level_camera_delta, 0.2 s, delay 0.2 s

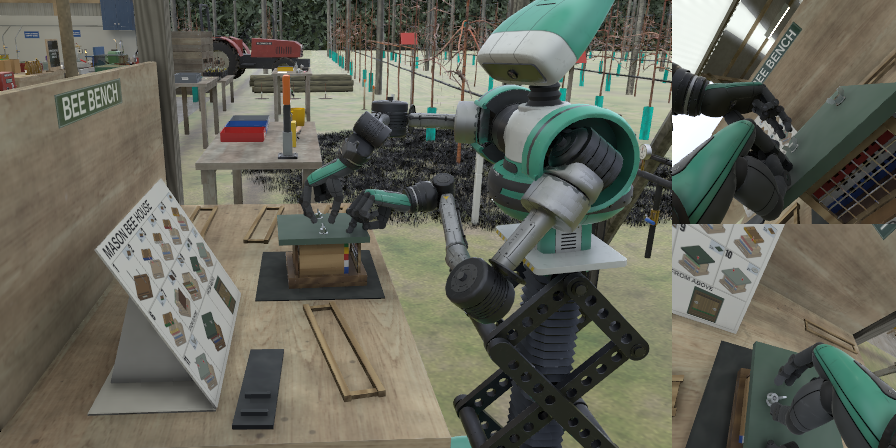R -28 389 1269, 0 100 0, -95 0 31, 25, tips 13 27 124, 23 63 125, 5 73 126, -10 41 59, -22 40 54. L 39 421 1278, -62 74 -24, 77 64 -1, 0, tips 21 -44 80, 17 -51 125, 6 -44 75, -10 -40 66, -23 -38 60. Base. Camera 547, 0 30 95, 100 0 0

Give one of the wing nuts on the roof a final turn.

R497499532499415500503t501498500i501505500m501496500r500500503l500500503 L499508500499500498500t500500500i501505498m500500500r500500500l500500500 B500500500
